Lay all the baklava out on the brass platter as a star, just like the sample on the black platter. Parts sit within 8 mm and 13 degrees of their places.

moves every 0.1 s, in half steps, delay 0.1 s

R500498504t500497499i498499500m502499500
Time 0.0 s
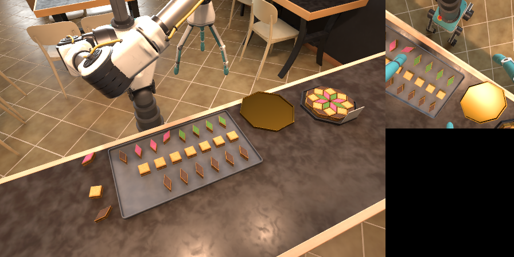C549 R500614422500600500590500544175t500404700i583548700m417548700e442581368

Rt500480491i495497500m505497500
Rt500478490i480488506m520488506
Rt500479489i480489505m520488505
R502500502t500480487i480489504m520489504
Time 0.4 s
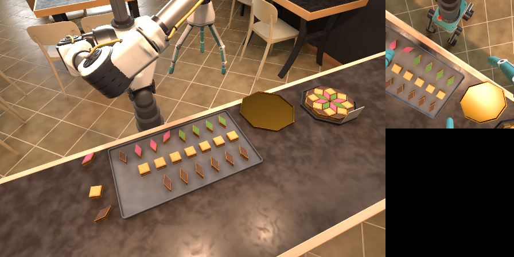C549 R500614422500600500590500544172t500383690i570540703m430540703e442581368

Rt500483489i480488502m520489502
Rt500489493i480488502m520489502
Ri480488500m520488500
Ri485492499m515492499
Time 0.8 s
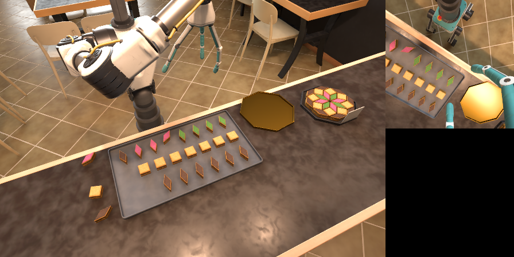C549 R500614422500600500590500544145t500363677i543525707m457525707e442581368

Ri490494498m510494498
Ri493496498m507496498
Ri494497497m506496497
Ri494497497m506497497
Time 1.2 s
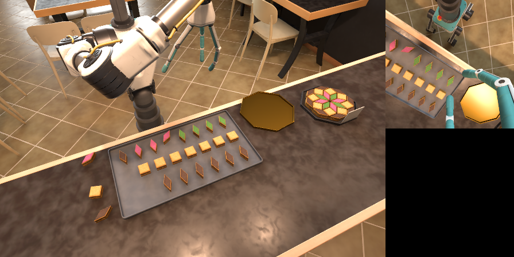C549 R500614422500600500590500544124t500362677i529517704m471517704e442581368

Ri495497497m506497497
Ri496497497m504497497
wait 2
R501498506
R501496506
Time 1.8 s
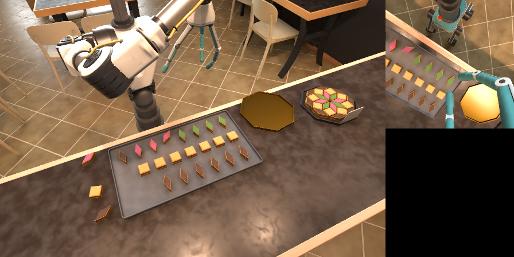C549 R500614422500600500590500544112t500362677i521512699m479512699e442581368

hold
hold
hold
hold
B500503500
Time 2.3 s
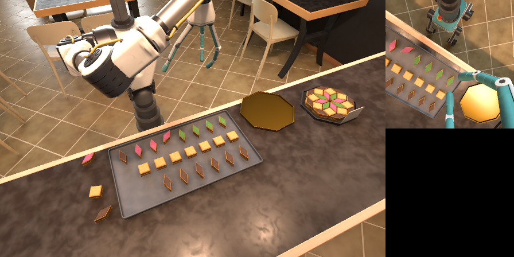C549 R500614423500600500590500544112t500362677i521512699m479512699e442581368

B499511500
B497523500
B496536500
B495547500
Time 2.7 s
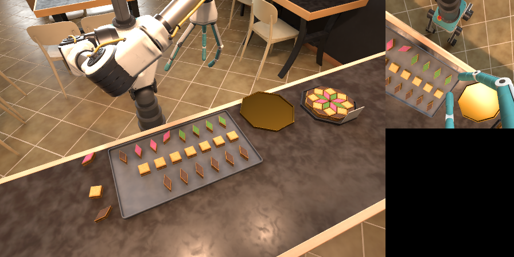C549 R504614425501600501590499544112t500362677i521512699m479512699e446581371

B494555500
B493561500
B492566500
B492569500
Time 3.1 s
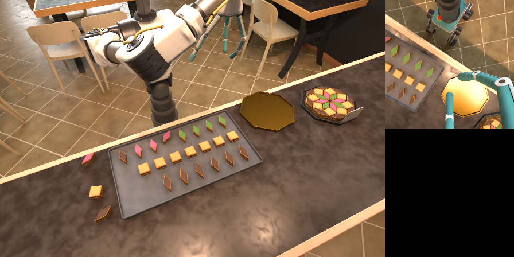C549 R525614438500600500590500544112t500362677i521512699m479512699e466581383

B492570500
B492568500
B492564500
B493559500
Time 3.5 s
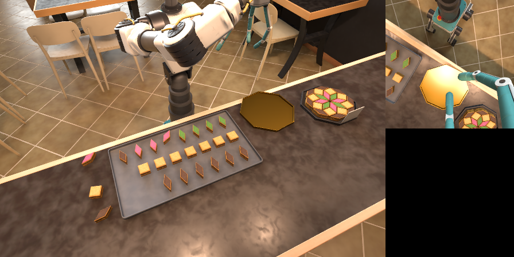C549 R550614454500600500590500544112t500362677i521512699m479512699e489581398

B495551500
B496542500
B496531500
B497520500
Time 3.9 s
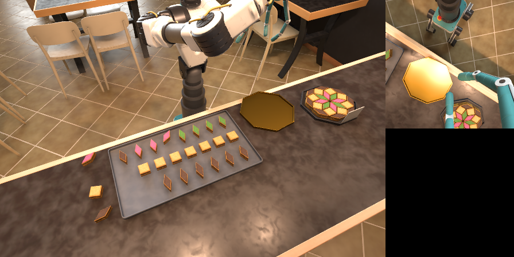C549 R567614464500600500590500544112t500362677i521512699m479512699e506581409

hold
hold
hold
hold
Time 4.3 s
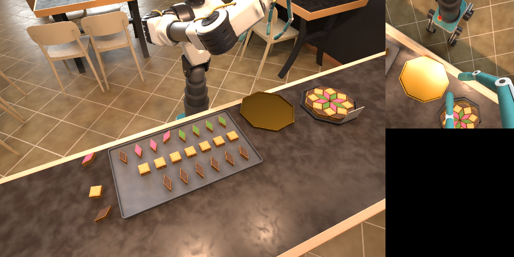C549 R569614466500600500590500544112t500362677i521512699m479512699e510581411

hold
hold
hold
hold
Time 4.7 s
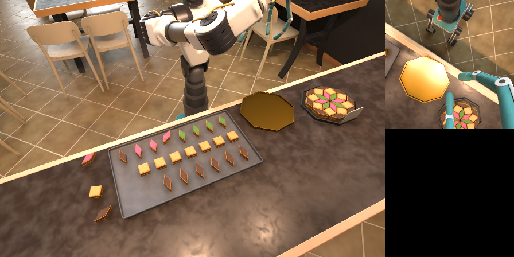C549 R569614466500600500590500544112t500362677i521512699m479512699e511581411

hold
hold
R502506502
R502520500e503524492
R502538500e509544489
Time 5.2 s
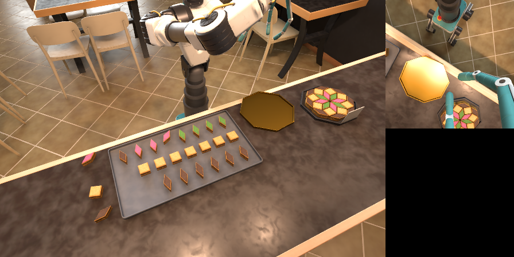C549 R569614466500600500590500544112t500362677i521512699m479512699e511581411

R502550500e511556485
R502544502e513548489
R499526506
hold
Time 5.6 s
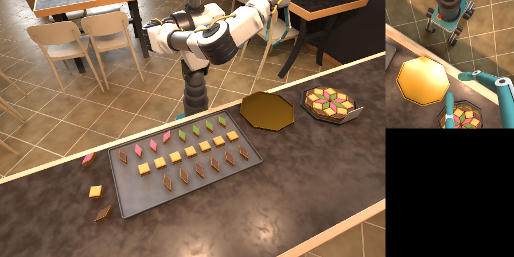C549 R569622465500600500590500544112t500362677i521512699m479512699e512588410

hold
hold
hold
hold
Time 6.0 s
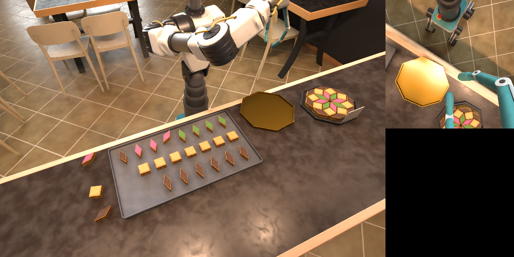C549 R569622466500600500590500544112t500362677i521512699m479512699e513589410

hold
R483504491500512500500e475490484
R464510477500524500500
R434518454500542500500
R409524438500558500500e361446440
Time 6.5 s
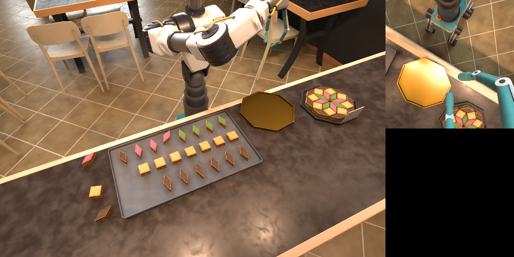C549 R567623464500600500592500539112t500362677i521512699m479512699e510588408

R388532420500572500500e313420438
R373532409500584500500e290424442
R372534401502588500500e306476445
R385538390502592500500e322512451
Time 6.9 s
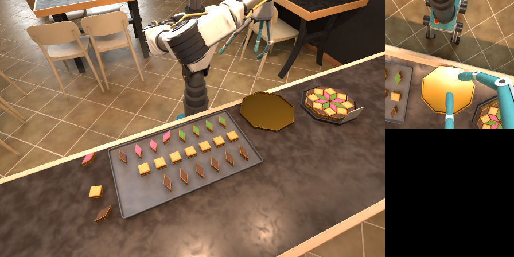C549 R551627453501600499600499505112t500362677i521512699m479512699e486579399

R400540377502592502500e335530460
R407538370500592502500e342538470
R401538363500590502500e335542482
R389538360500590502500e330548494
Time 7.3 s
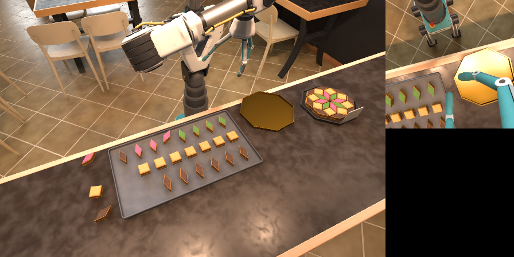C549 R534634435501600500590499457112t500362677i521512699m479512699e458582392

R373538365500590502500e319552507
R360538372500592502500e318558521
R347538385498592502500e316556539
R338538394498592502500e317558555
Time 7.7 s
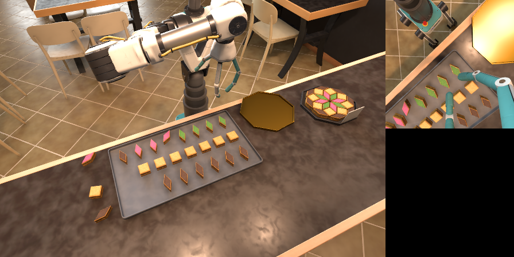C549 R515640413501600501559500419112t500362677i521512699m479512699e431589392

R331536411498592502500
R330536427498590502500
R340536446500586502500
R359534462500578502500
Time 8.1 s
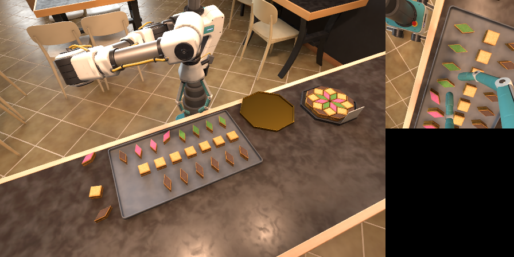C549 R488646397501600500512500401112t500362677i521512699m479512699e403599402

R387526480500564502500
R414520493500550502500
R450510500498530502500
R476504502500516502500
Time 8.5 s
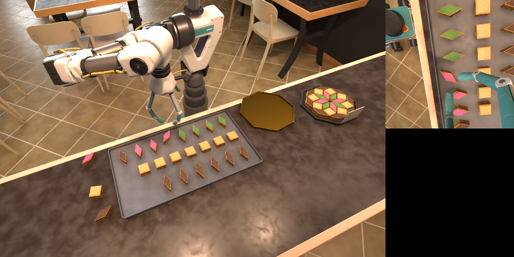C549 R468651392501600500474500404112t500362677i521512699m479512699e387607413

hold
hold
hold
hold
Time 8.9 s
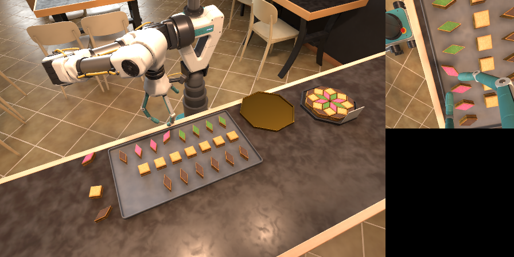C549 R464652392500600500467500406112t500362677i521512699m479512699e385608416

hold
hold
R502496502
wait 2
R500530498498500500500
R498562496
R496592498
R496596504
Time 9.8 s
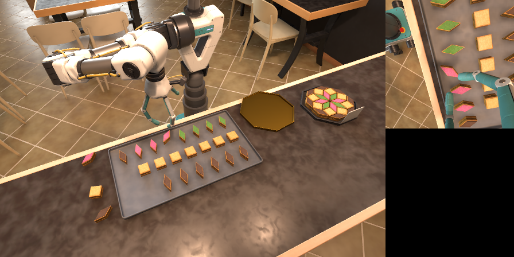C549 R464656391500600500467500406112t500362677i521512699m479512699e384609416

R497570506
R499538508
R502512504
hold
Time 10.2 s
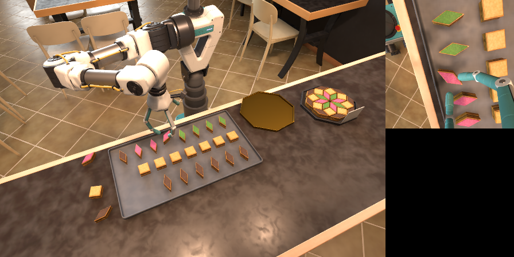C549 R464668391500600500467500406112t500362677i521512699m479512699e382613418

hold
hold
R502514504
R501530506
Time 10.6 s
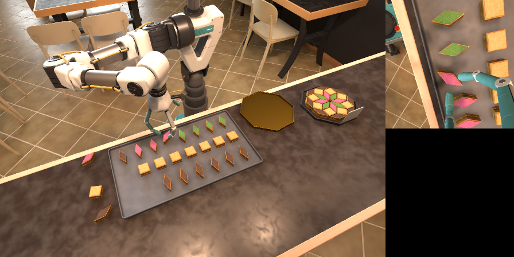C549 R464669391500600500467500406112t500362677i521512699m479512699e381613418

R501538506
R502532504
R502520502
hold
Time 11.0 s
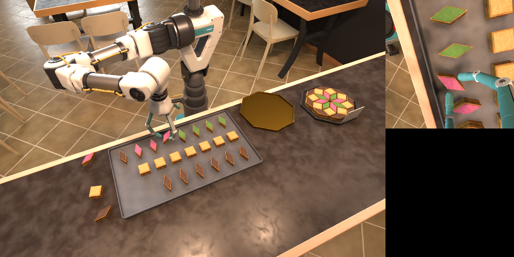C549 R464674392500600500467500406112t500362677i521512699m479512699e381614419

hold
hold
R502498504
hold
Ri498499501m502499501
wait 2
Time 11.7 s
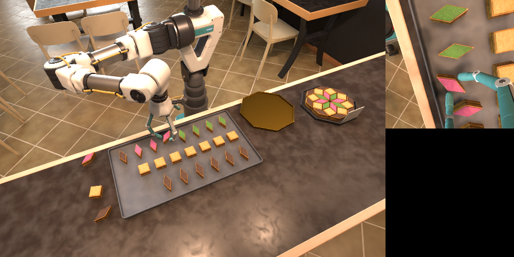C549 R464675392500600500467500406111t500362677i521512700m479512700e381615419

Ri498499501m502499501
Ri498499501m502499501
hold
Ri497499500m503499500
Ri497498500m503499500
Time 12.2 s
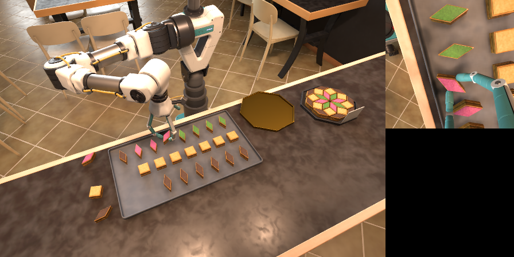C549 R464675392500600500467500406106t500362677i518510701m483510701e381615419

Ri497498500m503498500
Ri496498500m504498500
Ri496498499m504498499
Ri496499499m504499499
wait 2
R502472502e496490504
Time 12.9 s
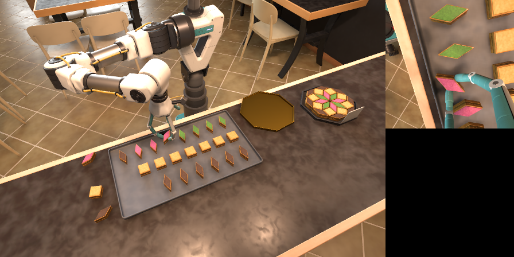C549 R464675392500600500467500406103t500362677i516508701m484508701e381615419

R504450502
R522434502500492500500
R544436504500480500500
R578448509500464500500
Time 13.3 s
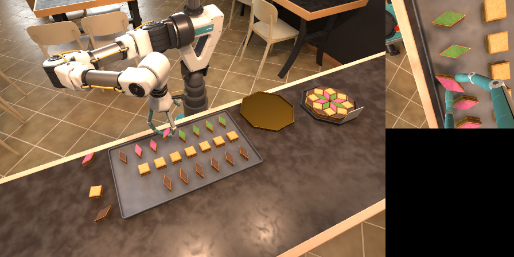C549 R465669392500600500469500405103t500362677i516508701m484508701e382613418

R607460519500450500500e578460430
R631474535500438500500e599460420
R646486551500430500500e617458418
R651494563500426500500e629462421
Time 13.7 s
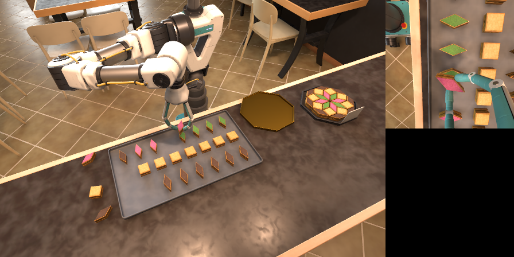C549 R482663394500600500495500400103t500362677i516508701m484508701e393607407

R653496569500422500500
R653496567500422498500
R655498561500422498500
R656498555500422498500e661486453
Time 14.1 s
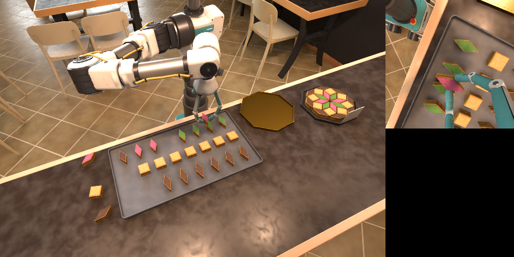C549 R506662404500600500536500407103t500362677i516508701m484508701e416600394

R658498554500422498500e660484465
R658496554500422498500
R658496554500422498500
R658498554500422498500
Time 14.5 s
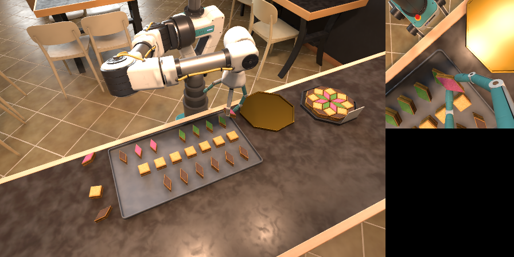C549 R531662411500600500572500430103t500362677i516508701m484508701e443597387

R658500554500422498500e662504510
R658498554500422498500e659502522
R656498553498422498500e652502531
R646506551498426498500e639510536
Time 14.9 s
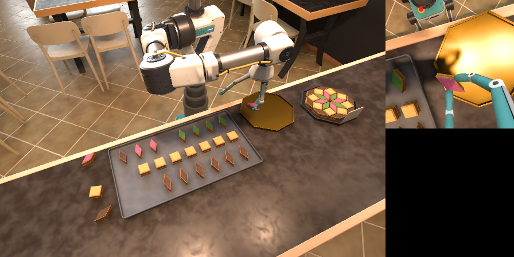C549 R556662419500600501594501466103t500362677i516508701m484508701e470597388

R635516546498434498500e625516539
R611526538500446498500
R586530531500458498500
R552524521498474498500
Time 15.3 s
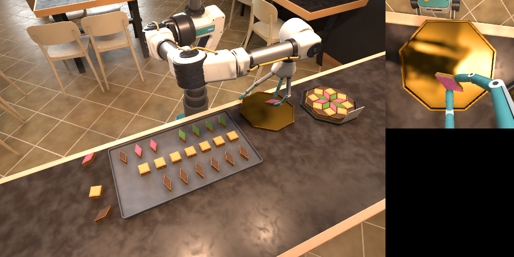C549 R576665425500600501600500501100t500362677i514508701m486508701e492599394

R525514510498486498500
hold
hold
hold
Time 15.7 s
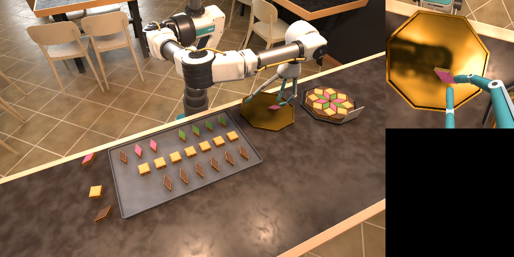C549 R581668427500600500599500510099t500362677i513508701m487508701e498601396

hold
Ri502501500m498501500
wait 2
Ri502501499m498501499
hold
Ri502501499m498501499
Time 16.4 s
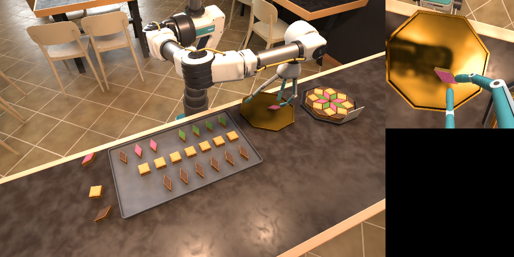C549 R581667427501600500599499510103t500362677i515509700m485509700e498601396

Ri502501499m498501499
R502498504i503501500m497501500
Ri503502500m497501500
Ri503502500m496502500
Ri503501500
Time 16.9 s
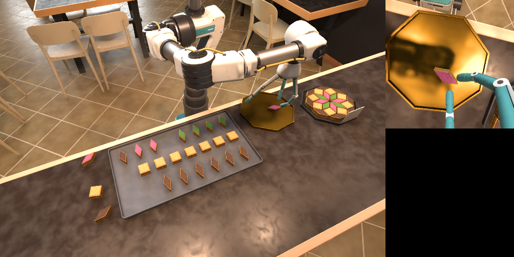C549 R581667427501600500599499510108t500362677i519511699m481511699e498601396

hold
hold
R482484494500506500500
R459472486500512500500
R426466474500520500500
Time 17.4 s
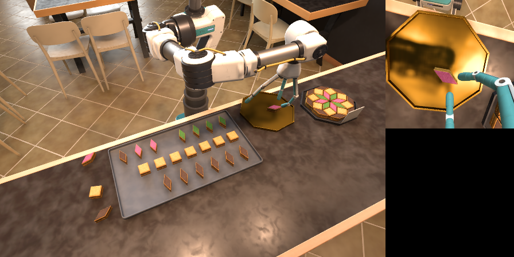C549 R581667427500600500600500510112t500362677i521512699m479512699e497601396

R397472465500528500500
R373482455500536502500
R358490450500540502500e355496460
R348494447500544502500e344498467
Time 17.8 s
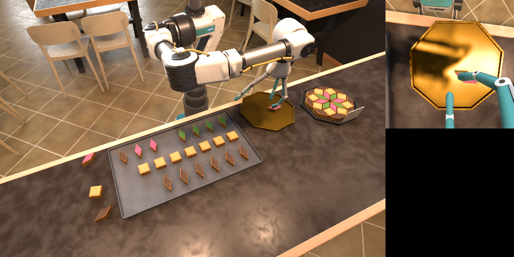C549 R567663422501600500600499496112t500362677i521512699m479512699e483599391

R344498447500544502500e337500476
R344498447500544502500
R344498447502544502500
R344498447502544502500
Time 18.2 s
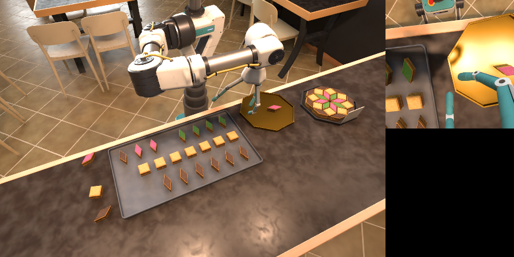C549 R543662413501600499596499473112t500362677i521512699m479512699e458598386

R344498447502546502500
R344498447500546502500e327522533
R346498445500546502500e332520546
R344498445500544502500e336522558
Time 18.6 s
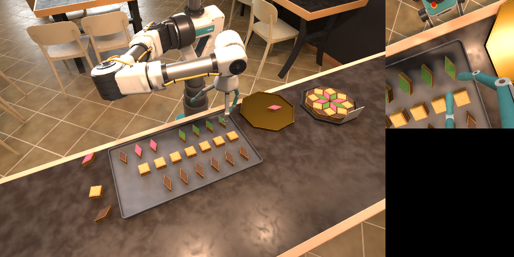C549 R518662404501600500587499450112t500362677i521512699m479512699e431602389

R344498447500544502500e342528569
R344498447500544502500e351530578
R344496447500544502500e358532586
R344498447500544502500
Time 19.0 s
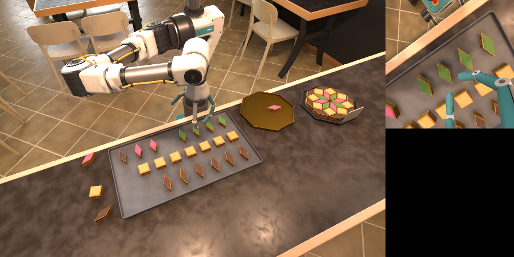C549 R493662395501600500572499431112t500362677i521512699m479512699e405605399

R346498447500544502500
R354508449500542502500
R365518454500540502500
R389532462500532502500
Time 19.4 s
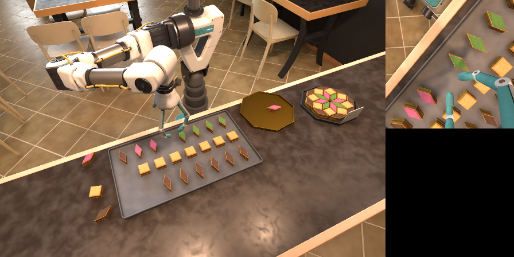C549 R468663387501600500553499415112t500362677i521512699m479512699e386611414

R416536471500524502500
R449528484500516502500
R475516492
hold
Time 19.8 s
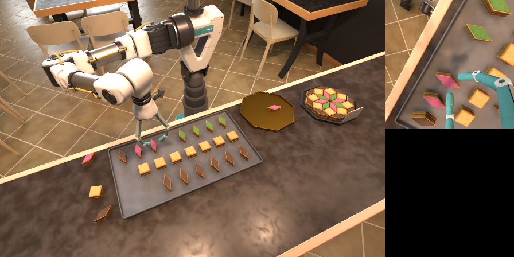C549 R453668381501600501540500408112t500362677i521512699m479512699e377615423

hold
hold
hold
R501514506498500502500
R501530506
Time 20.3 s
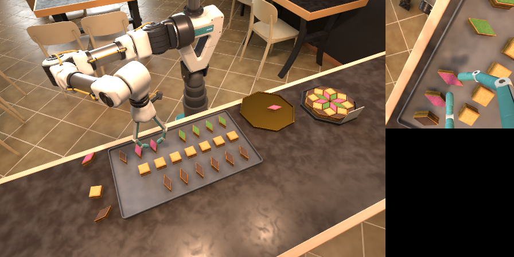C549 R451669381500600500538500408112t500362677i521512699m479512699e377616424

R501538506
R502532504
R502520504
hold
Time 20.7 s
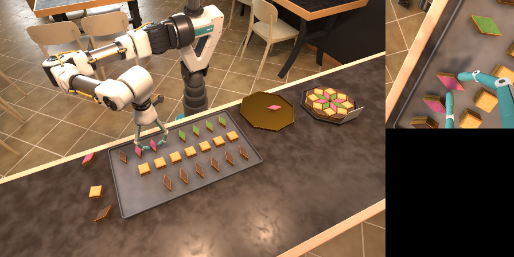C549 R451674381499600500538500408112t500362677i521512699m479512699e376616425

hold
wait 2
Ri498499501m502499501
hold
hold
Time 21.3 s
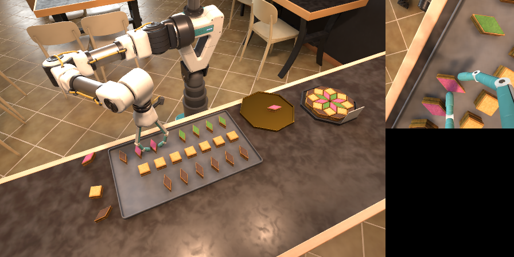C549 R451676381499600500538500408111t500362677i521512700m479512700e376617425

Ri498499501m502499501
Ri498499501
Ri498499501m502499501
Ri497499500m503498500
Ri496498500m503498500
Rm504498500
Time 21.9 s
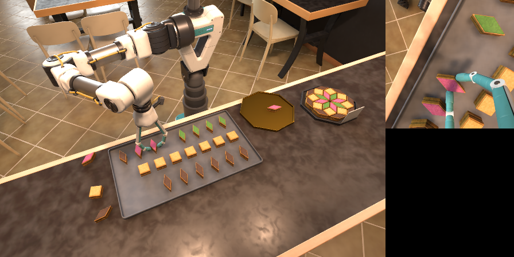C549 R451676381499600500538500408105t500362677i517510701m483510701e376617425

Ri495498499
Ri495498498m504499499
Rm504499499
hold
Ri496500500
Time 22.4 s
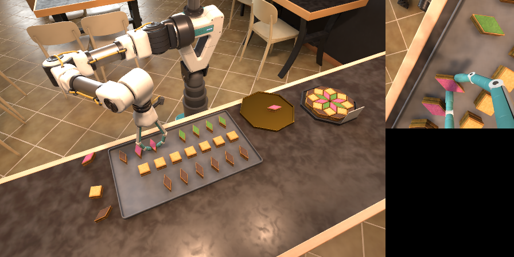C549 R451675381499600500538500408103t500362677i515508701m484509702e376617425

R500484502
R500462502
R512442505500498500500
R531434513500492500500
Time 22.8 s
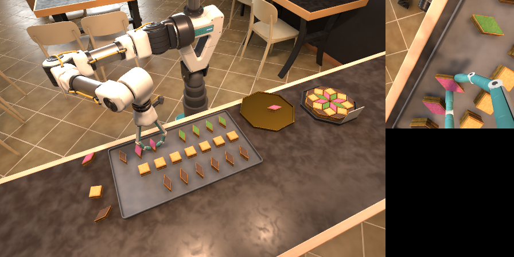C549 R451674381499600500538500408103t500362677i515508702m484509702e376617425

R560440523500484500500
R589452536500476500500
R615466546500468500500e564466431
R636480554500462500500e579464422
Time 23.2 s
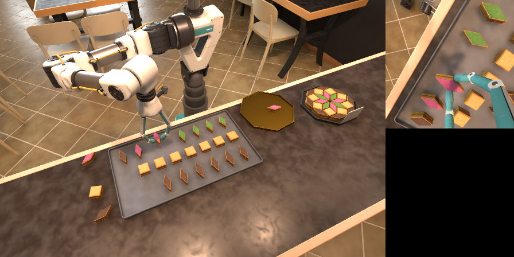C549 R458665384500600500544500410102t500362677i515508702m484509702e381614419

R650490559500458500500e597458416
R655496561500456500500
R657498562500456500500
R657498562500456498500
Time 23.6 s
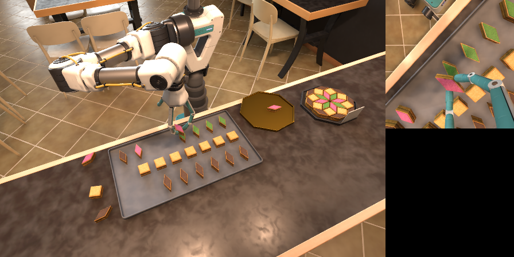C549 R480663391499600499562500422102t500362677i515508702m484509702e396607405

R657498562500456498500e644474430
R659496562502456498500e652476439
R659496562502454498500e655478449
R659496562500454498500e660482459
